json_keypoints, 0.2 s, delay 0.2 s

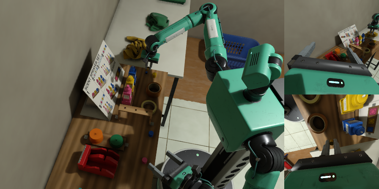R 312 -577 172, 0 0 -100, 88 -47 0, 14. L 497 152 444, 52 -85 -13, -82 -44 -38, 110. Camera 766 530 1426, -23 -57 -79, -96 25 9
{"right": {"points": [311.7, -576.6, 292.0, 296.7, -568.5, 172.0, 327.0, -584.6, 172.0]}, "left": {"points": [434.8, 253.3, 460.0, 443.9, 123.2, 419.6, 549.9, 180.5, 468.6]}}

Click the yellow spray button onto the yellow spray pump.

{"right": {"points": [364.7, -556.4, 321.4, 354.7, -557.4, 201.4, 374.9, -555.9, 201.5]}, "left": {"points": [434.8, 253.5, 460.0, 443.8, 123.4, 419.7, 549.8, 180.6, 468.7]}}
